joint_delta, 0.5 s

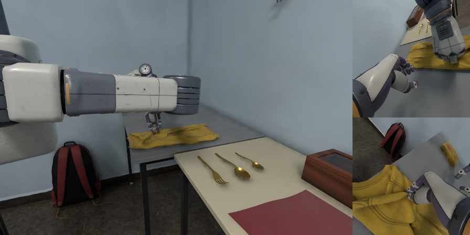R joints 84 8 -95 79 95 -55 -21, 513 119 814, 0 -13 -99, 2 99 -13, 0, tips 14 42 124, 23 50 126, 5 53 126, -13 47 122, -28 49 109. L joints 56 36 -31 76 84 -83 -44, 642 221 901, 5 -13 -99, -41 90 -14, 28, tips 15 -26 124, 21 -68 125, 4 -68 125, -12 -68 122, -28 -70 109. Torso joints 599. Camera 144 -613 1142, 54 78 -31, 82 -57 0

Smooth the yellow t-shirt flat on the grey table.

R491501504494506499474500t506530485i496483492m500491495r500500500l500501500 L500500500500500500500499t500500500i500500500m500499500r500500500l500500501
